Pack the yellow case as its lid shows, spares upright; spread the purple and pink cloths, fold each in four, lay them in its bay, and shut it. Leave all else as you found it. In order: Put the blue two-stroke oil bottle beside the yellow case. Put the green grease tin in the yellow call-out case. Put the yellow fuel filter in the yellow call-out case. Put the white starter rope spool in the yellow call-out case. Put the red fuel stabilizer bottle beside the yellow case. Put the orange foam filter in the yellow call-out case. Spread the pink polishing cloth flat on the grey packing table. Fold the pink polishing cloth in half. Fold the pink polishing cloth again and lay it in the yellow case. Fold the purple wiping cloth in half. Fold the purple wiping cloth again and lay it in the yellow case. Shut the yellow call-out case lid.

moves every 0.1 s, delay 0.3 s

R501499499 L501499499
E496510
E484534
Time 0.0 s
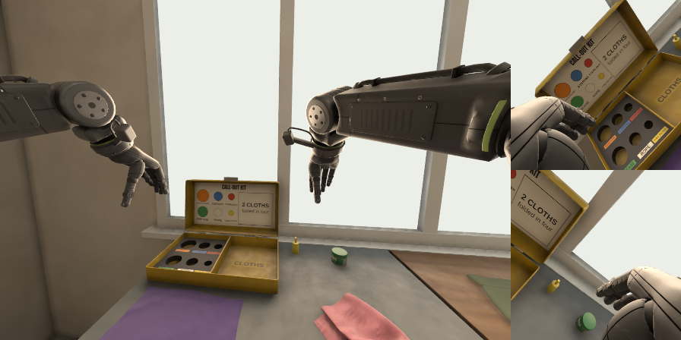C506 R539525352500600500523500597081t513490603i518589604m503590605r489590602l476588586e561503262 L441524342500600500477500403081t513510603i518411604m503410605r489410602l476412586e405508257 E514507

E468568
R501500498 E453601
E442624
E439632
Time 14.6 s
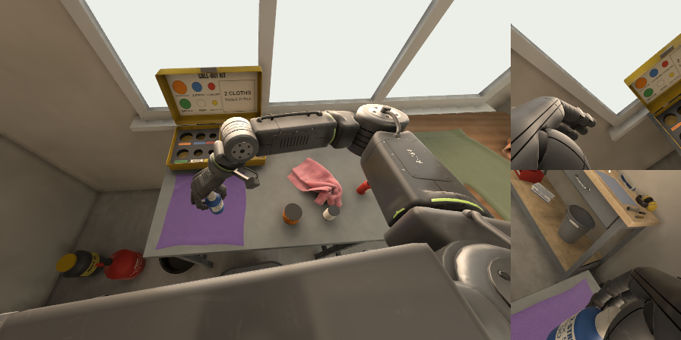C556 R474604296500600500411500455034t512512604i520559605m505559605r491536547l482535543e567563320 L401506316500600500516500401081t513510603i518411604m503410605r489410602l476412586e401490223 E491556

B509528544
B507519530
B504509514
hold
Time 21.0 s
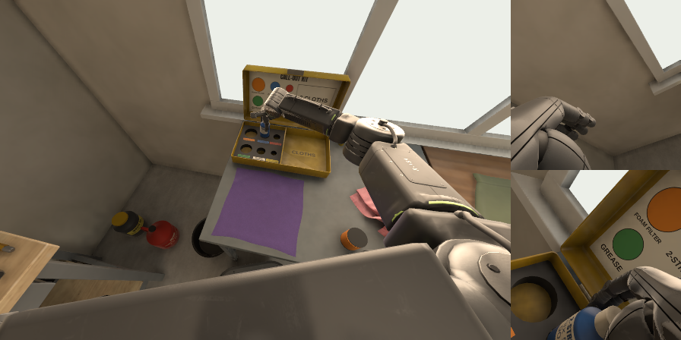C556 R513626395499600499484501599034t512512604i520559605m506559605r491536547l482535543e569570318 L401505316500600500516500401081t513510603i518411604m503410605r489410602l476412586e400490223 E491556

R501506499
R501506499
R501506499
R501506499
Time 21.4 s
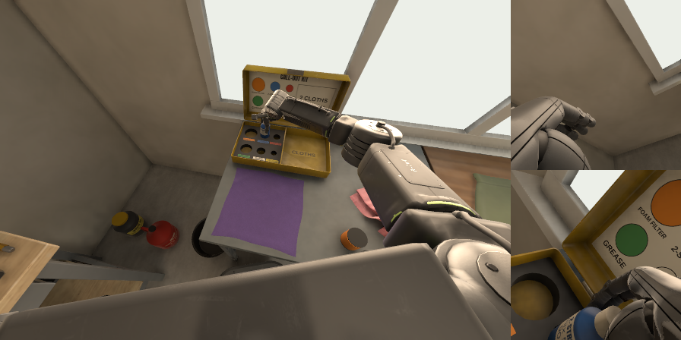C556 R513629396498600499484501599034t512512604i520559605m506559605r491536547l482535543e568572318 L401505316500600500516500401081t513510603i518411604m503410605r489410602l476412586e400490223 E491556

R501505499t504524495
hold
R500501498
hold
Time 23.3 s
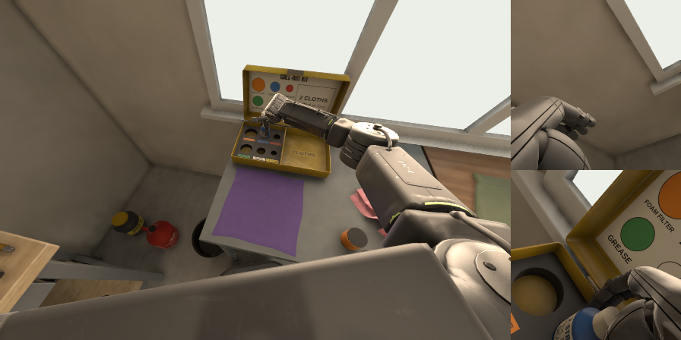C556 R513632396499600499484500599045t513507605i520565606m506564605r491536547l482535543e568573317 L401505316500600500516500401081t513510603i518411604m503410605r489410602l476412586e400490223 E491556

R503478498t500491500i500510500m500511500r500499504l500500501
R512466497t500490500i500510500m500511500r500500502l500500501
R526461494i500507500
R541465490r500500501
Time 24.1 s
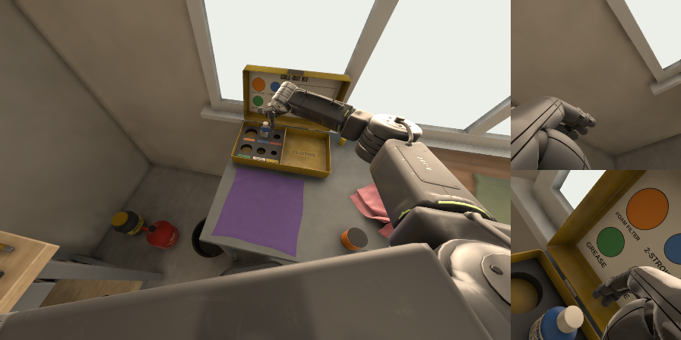C556 R520620394498600500484500599078t513494605i520585606m505585605r491534555l481533549e577567317 L401505316500600500516500401081t513510603i518411604m503410605r489410602l476412586e401490223 E491556

R568499484500500499500
R568499484
R568499485
R568499485
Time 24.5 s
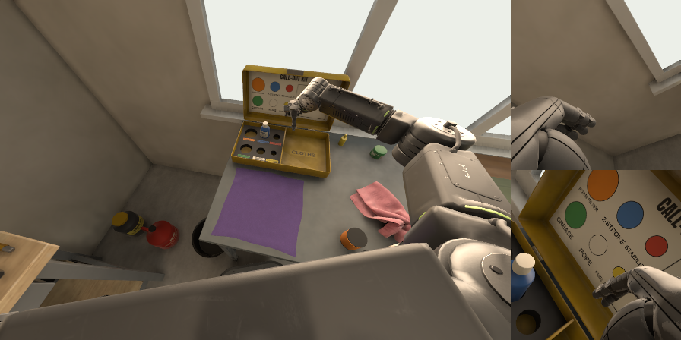C556 R541616390498600500484500599078t513494605i520585606m505585605r491534556l482533549e595564310 L401505316500600500516500401081t513510603i518411604m503410605r489410602l476412586e400490224 E491556

R568499485
R568500484
R568499485
R568500484
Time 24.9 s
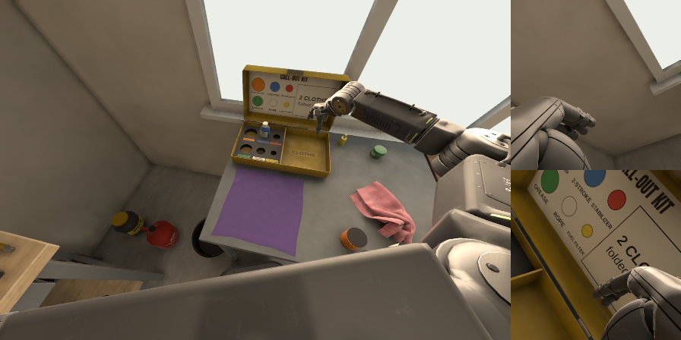C556 R564615385499600500484500599078t513494605i520585606m505585605r491534556l482533549e609562299 L401505316500600500516500401081t513510603i518411604m503410605r489410602l476412586e400490224 E491556

R568499485
R567499485500500499500
R567499485
R566500485e509493485
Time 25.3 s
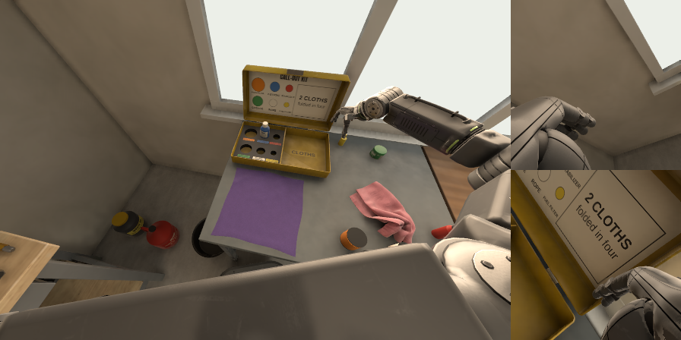C556 R588616381499600500484500599078t513494605i520585606m505585605r491534556l482533549e618559288 L401505316500600500516500401081t513510603i518411604m503410605r489410602l476412586e400490224 E491556

R564501485e507493488
R561504486
R557506487
R546510489
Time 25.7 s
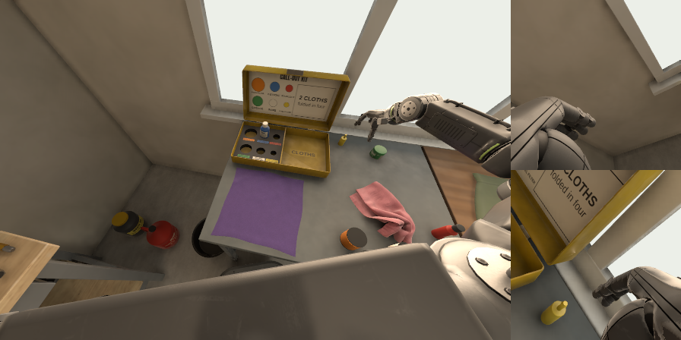C556 R611616376499600500484500599078t513494605i520585606m505585605r491534556l482533549e623557281 L401505316500600500516500401081t513510603i518411604m503410605r489410602l476412586e400490224 E491556

R532515492
R517515495
hold
R502503499
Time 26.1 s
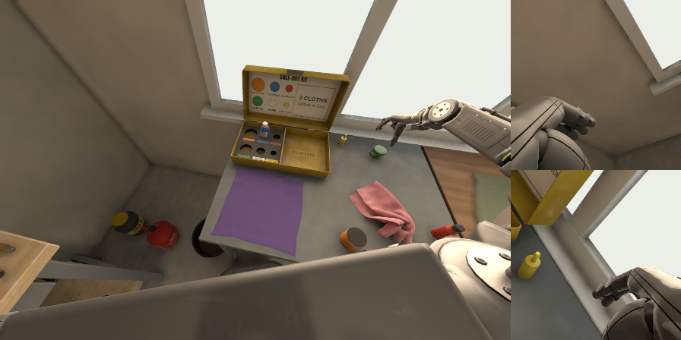C556 R631618372499600500484500599078t513494605i520585606m505585605r491534556l482533549e624557279 L401505316500600500516500401081t513510603i518411604m503410605r489410602l476412586e400490224 E491556

hold
hold
hold
hold
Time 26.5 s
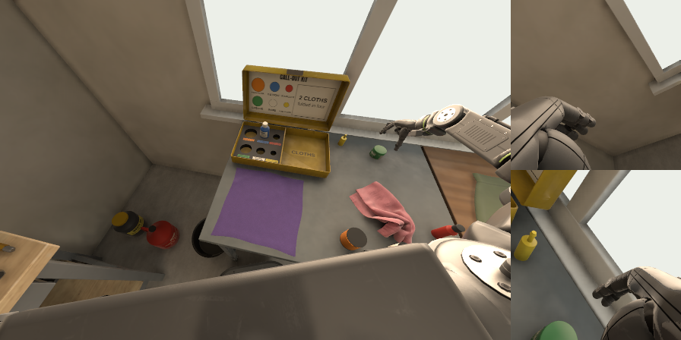C556 R636622371500600500484500599078t513494605i520585606m505585605r491534556l482533549e623558280 L401505316500600500516500401081t513510603i518411604m503410605r489410602l476412586e400490224 E491556

hold
R498499499
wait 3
R499506499t500502500i500499500m500498500
R499513499t500504500i500497500m500496500
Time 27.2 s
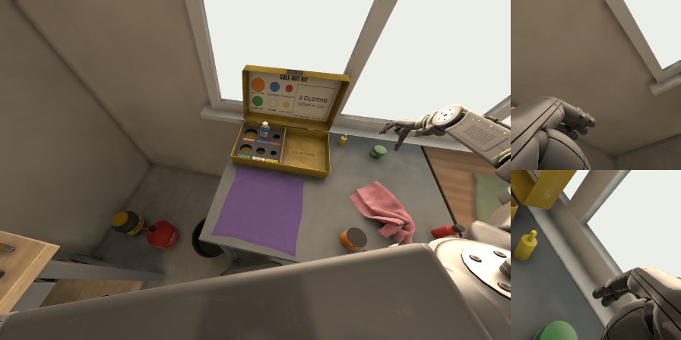C556 R635622371500600500484500599078t513494605i520585606m505585605r491534556l482533549e623558280 L401505316500600500516500401081t513510603i518411604m503410605r489410602l476412586e400490224 E491556

R498521499m500495500
R498525499t500503500i500497500m500495500
R499526499t500503500i500497500m500495500
R499524499t500504500m500495500
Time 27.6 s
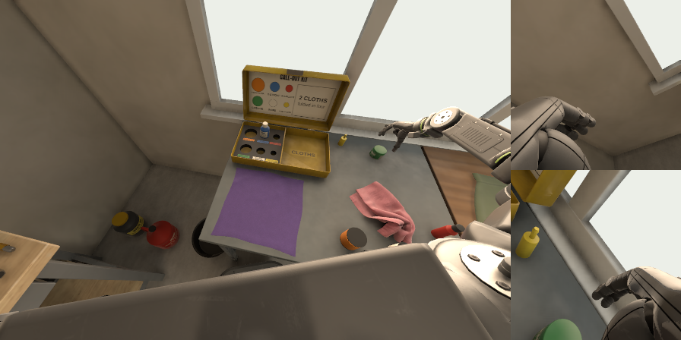C556 R635625371500600500484500599072t513497605i520582606m505582605r491534556l482533549e622559280 L401505316500600500516500401081t513510603i518411604m503410605r489410602l476412586e400490224 E491556

R499520499i500497500m500495500
R500515499t500503500m500495500
R499508499t500503500i500497500m500495500
Rt500503500m500495500
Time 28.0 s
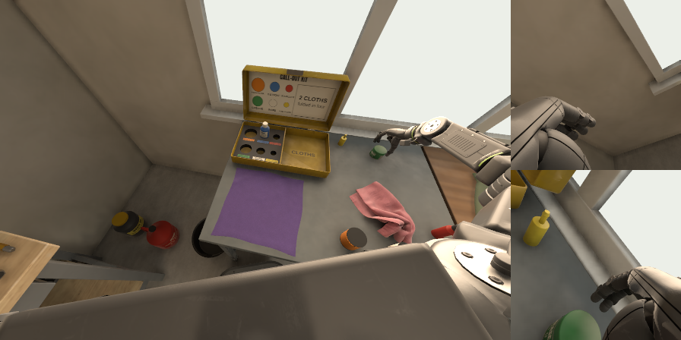C556 R635634371500600500484500599063t513502605i520579606m505576605r491534556l482533549e620563282 L401505316500600500516500401081t513510603i518411604m503410605r489410602l476412586e400490224 E491556

Rt500503500i500498500m500495500
Rt500503500i500498500m500495500
Rt500503500i500498500m500495500
R500499499t500503500i500497500m500495500
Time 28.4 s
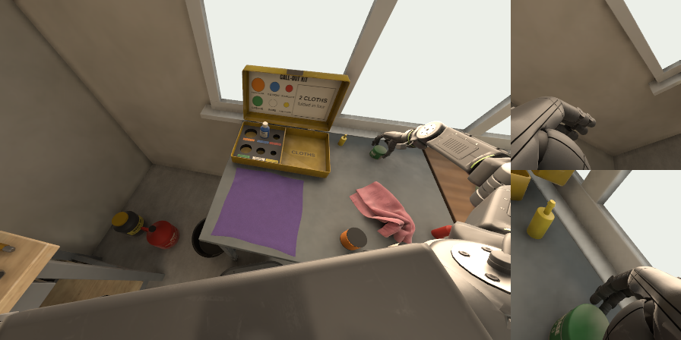C556 R635637371500600500484500599055t513505605i520576606m505569605r491534556l482533549e619566283 L401505316500600500516500401081t513510603i518411604m503410605r489410602l476412586e400490224 E491556

Rt500498500m500499500
Ri500498500
Ri500497500
hold
Rt500499500i500497500
R499499499i500496500
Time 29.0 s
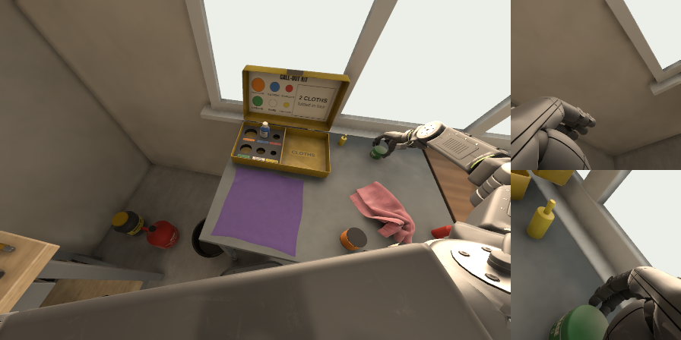C556 R635637371500600500484500599050t513505605i520571606m505565606r491534556l482533549e619566283 L401505316500600500516500401081t513510603i518411604m503410605r489410602l476412586e400490224 E491556

hold
Rt500499500i500495500
Ri500494500
Rt500499500i500494500
Ri500498500m500499500
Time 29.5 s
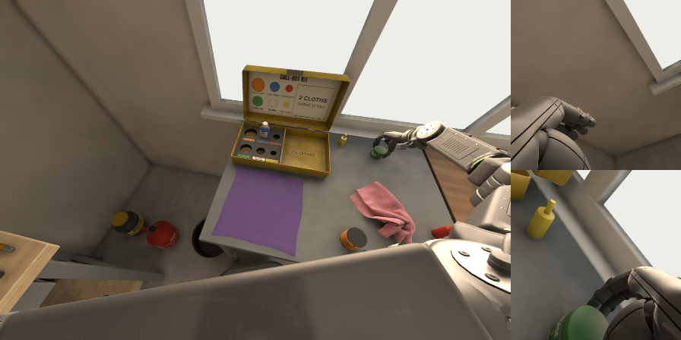C556 R635637371500600500484500599049t513504605i520566606m505565606r491534556l482533549e619566283 L401505316500600500516500401081t513510603i518411604m503410605r489410602l476412586e400490224 E491556

Rt500509500i499495499m500495499r500500499
Rt501519499i499492498m500491498r500500497l500500498
Rt502525498i499489497m500490497
R499497499t502523498i499488497
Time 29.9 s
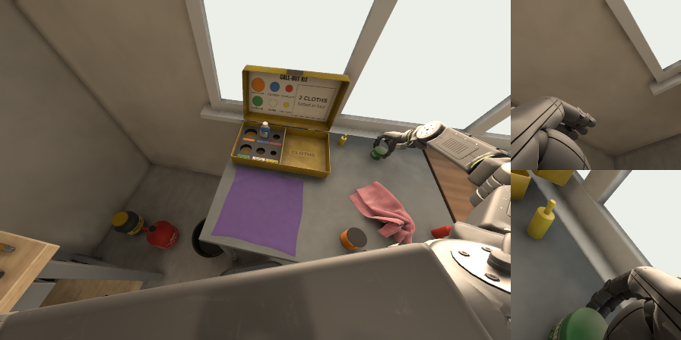C556 R635637371500600500484500599048t512503605i520562606m505564606r491534556l482533549e619566283 L401505316500600500516500401081t513510603i518411604m503410605r489410602l476412586e400490224 E491556

R498485499t502524497i498486497m500489497r500500498l501500498
R495472499r500500498
R483463499r500500498l501500498
R468461500501499500500
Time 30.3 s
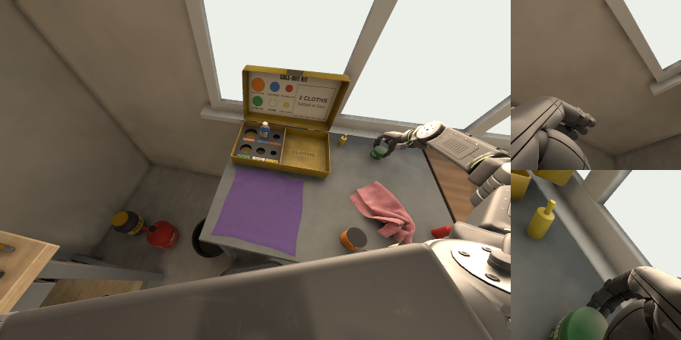C556 R635637371500600500484500599043t512506605i520561606m505562605r492534553l482533547e619566283 L401505316500600500516500401081t513510603i518411604m503410605r489410602l476412586e400490224 E491556

R453468501r500500498l500500498
R443477501500498500500
R437486502500498500500
R434492502500497500500r500501498l500501499
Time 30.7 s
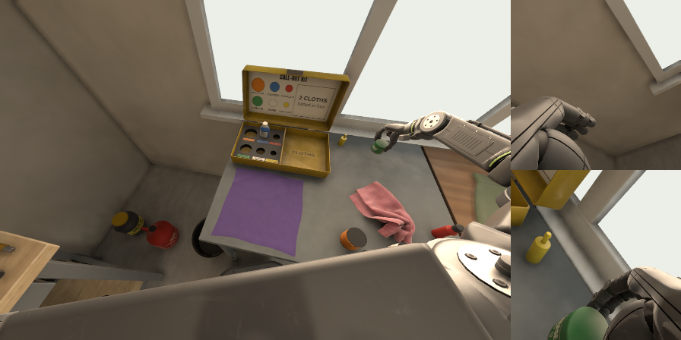C556 R628625371500600500484500599043t513506605i520561606m505561605r492534551l483533545e623560279 L401505316500600500516500401081t513510603i518411604m503410605r489410602l476412586e400490224 E491556

R432496502e495500511
R432498502500498501500e493501514
R431499502500498501500
R432499502500497501500
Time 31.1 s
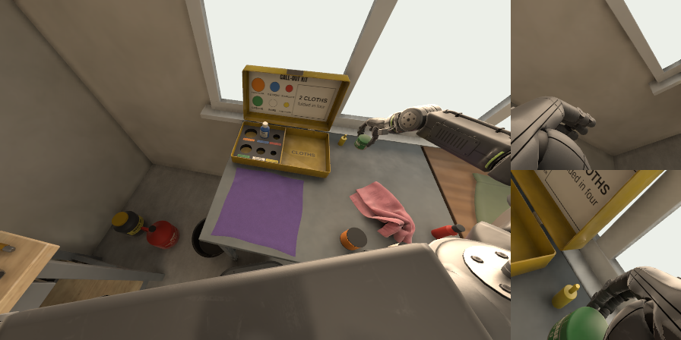C556 R607621372501600500481500598043t513506605i520561606m505561605r492534549l482534544e624557278 L401505316500600500516500401081t513510603i518411604m503410605r489410602l476412586e400490224 E491556

R432499502
R432499502500497500500
R432499502
R432499502500497500500
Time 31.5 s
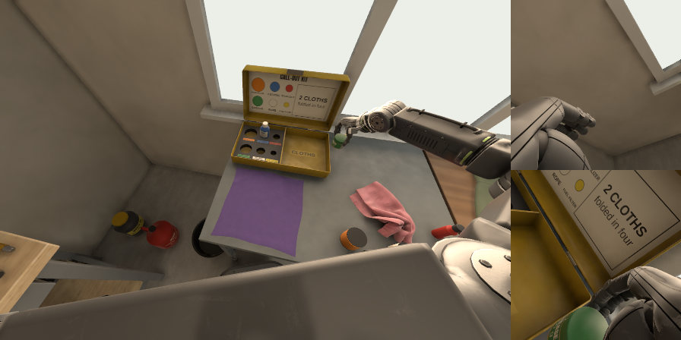C556 R584621373500600500478500598043t513506605i520561606m505561605r492534548l482534543e621558284 L401505316500600500516500401081t513510603i518411604m503410605r489410602l476412586e400490224 E491556

R432499502
R432499502501498501500e470510531
R432499501501498501500
R433499501501497500500
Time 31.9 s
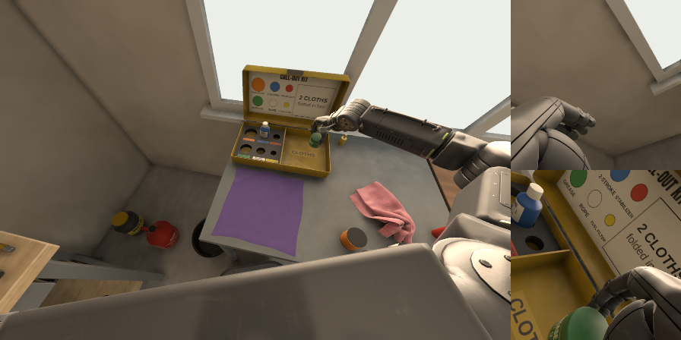C556 R561621374501600500476500597043t513506605i520561606m505561605r492534548l482534543e614562292 L401505316500600500516500401081t513510603i518411604m503410605r489410602l476412586e400490224 E491556

R433499501500497500500
R433499502
R433499502500498500500
R434500502500498500500e451506525
